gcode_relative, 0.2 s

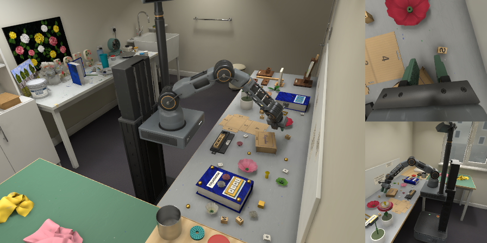R 613 269 885, 19 54 -82, 97 -22 8, 36. Base. Camera 653 -1017 1677, -39 76 -53, 90 43 -5

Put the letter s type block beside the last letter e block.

G91 G1 X33.3 Y13.0 Z-9.6 A5.2 B1.6 C-9.2 S36.0
